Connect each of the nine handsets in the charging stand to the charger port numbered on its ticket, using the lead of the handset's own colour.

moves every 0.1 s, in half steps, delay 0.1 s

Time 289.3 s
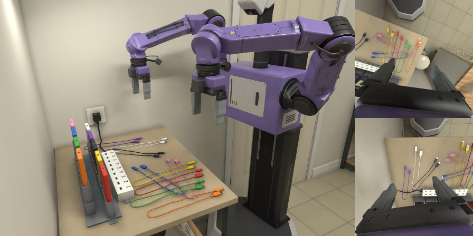C521 R459581524500600500556500417094e539508545 L521572430500600500556500417094e605516430

hold
R500494500 L500494500
R500482500e500482500 L500482500e500482500
R500464500e500464500 L500464500e500464500
R500446500e500448500 L500444500e500448500
R502434501e501442503 L502434501e501442503
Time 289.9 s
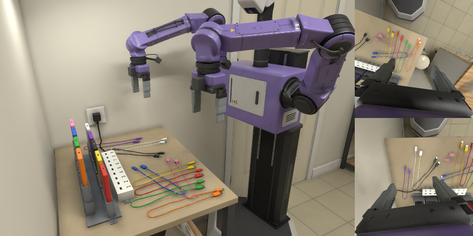C521 R459577524500600500556500417094e539503545 L521568430500600500556500417094e605512430

R502434501e501442503 L502434501e501442503
R500438500e501444503 L500440500e501442503
R500444500e500446500 L500444500e499444502
R500452500e499446497 L500452500e499448497
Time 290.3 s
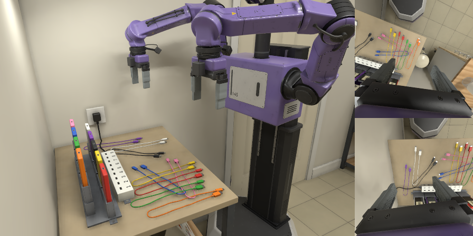C521 R460567524500600500556500417094e539494546 L521557430500600500556500417094e605503431

R500468500e497456496 L500468500e500458496
hold
hold
hold
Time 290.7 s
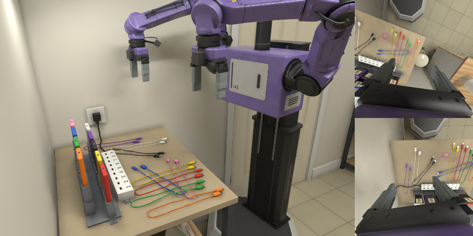C521 R460562524500600500556500417094e538488545 L521552430500600500556500417094e605497430

hold
hold
hold
B500500503
B500500509
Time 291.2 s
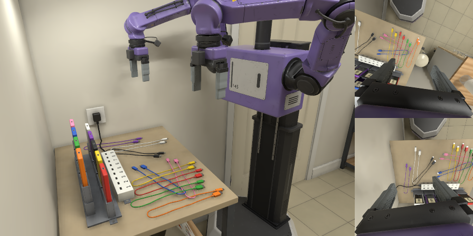C521 R459562524500600500556500417094e538488545 L521552430500600500556500417094e605497430

R500500500 B500500517
B500500526
R502500497 B500500534
B500500542
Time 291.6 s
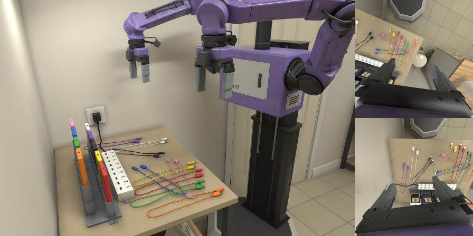C521 R460562516500600500561500421094e538488541 L527552425500600500561500421094e613497431

L503500499 B500500549
B500500555
B500500561
R501498498 L503498500 B500500566
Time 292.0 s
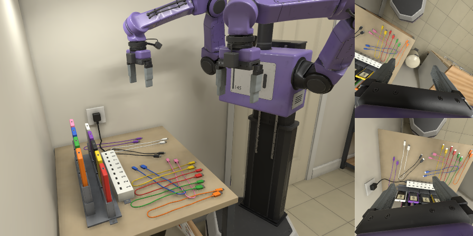C521 R465562494500600500572500431094e538489531 L545552416500600500572500431094e629497434

B500500571
B500500575
L501500499 B500500579
B500500582
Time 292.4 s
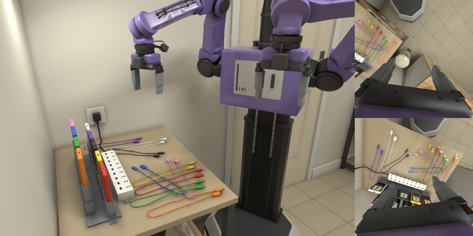C521 R477562466500600500586500448094e540489517 L572552407500600500585500448094e651497443

B500500583
B500500584
L501498502 B500500584
B500500583
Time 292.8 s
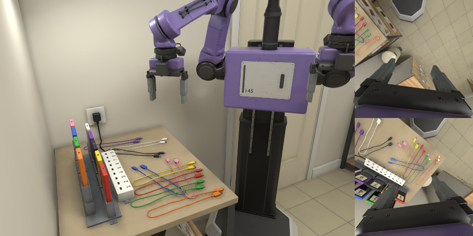C521 R497562438500600500596500471094e546489503 L605552404500600500596500471094e672497459

B500500581
B500500579
B500500576
B500500572
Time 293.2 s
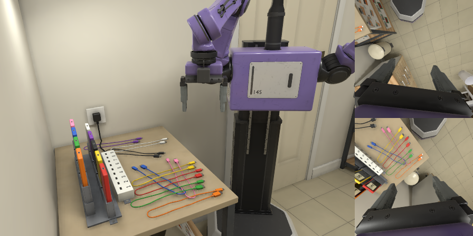C521 R523562416500600500600500495094e555489491 L636552409500600500600500495094e688497479

B500500567
L498500500 B500500561
B500500555
B500500548
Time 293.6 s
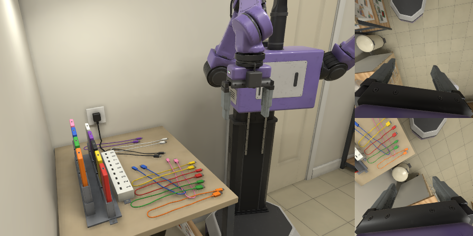C521 R548562404500600500599500514094e564489484 L659552418500600500599500514094e696497496

B500500541
L498500500 B500500533
R498500502 B500500526
R496500501 B500500518
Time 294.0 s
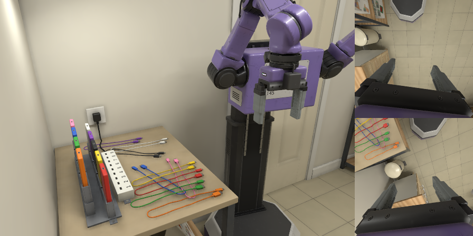C521 R563562399500600500597500526094e569489480 L672552426500600500597500526094e700497506

L496500499 B500500509
B503500502
B511500499
R498502498 B523500498
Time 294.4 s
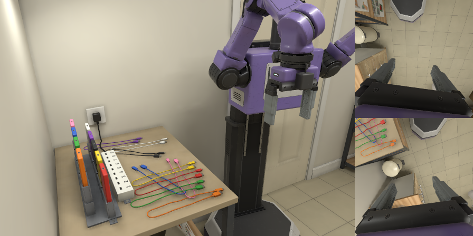C521 R567561398500600500596500528094e570488478 L675552428500600500596500528094e700497506

B535500496
B546500495
B554500495
B560500495
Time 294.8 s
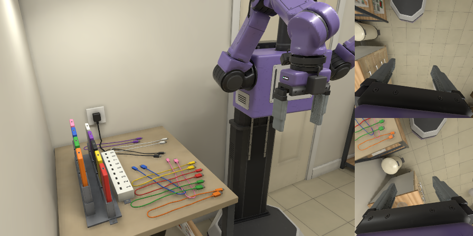C521 R570562382500600500596500527094e575488461 L678552411500600500596500527094e705497487

B564500494
B566500494
L500500498 B564499494
B560499494
